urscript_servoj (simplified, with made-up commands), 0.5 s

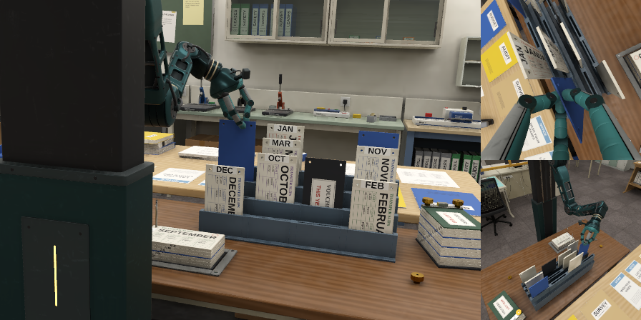R joints -4 23 101 -60 -89 -138, 529 -130 298, 7 -45 -89, -47 77 -43, 0, tips 0 -7 151, 9 5 153, -5 3 151. Torso joints 783. Base. Camera -815 -430 461, 96 21 -19, 23 -97 4
servoj([-0.0720, 0.3958, 1.7665, -1.0475, -1.5502, -2.4124])
rq_move(255)
set_thumb([0.000, -0.007, 0.151])
set_index([0.009, 0.005, 0.153])
set_middle([-0.005, 0.003, 0.151])
set_torso([0.783])
set_base([0.000, 0.000, 0.0000])

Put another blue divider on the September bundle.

servoj([-0.2412, 0.4241, 2.0302, -1.2544, -1.6996, -2.8125])
rq_move(213)
set_thumb([0.000, 0.014, 0.138])
set_index([-0.020, -0.012, 0.129])
set_middle([0.022, -0.012, 0.129])
